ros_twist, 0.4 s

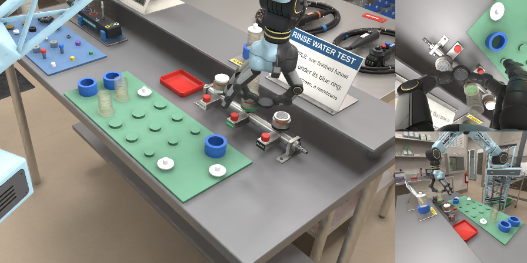R 738 -359 985, 0 2 -100, -30 95 2, 32, tips 0 -29 158, 30 100 173, 0 26 160, -30 100 174. Camera -231 -595 1626, 73 32 -60, 42 -91 4

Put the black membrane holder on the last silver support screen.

twist: {linear: {x: 0.024, y: -0.086, z: -0.031}, angular: {x: 0.00, y: 0.00, z: 0.00}}
gripper: {position: 0.017}
thumb: {thumb_x: 0.000, thumb_y: 0.000, thumb_z: 0.000}
index: {index_x: 0.000, index_y: 0.000, index_z: 0.000}
middle: {middle_x: 0.000, middle_y: 0.000, middle_z: 0.000}
ring: {ring_x: 0.000, ring_y: 0.000, ring_z: 0.000}
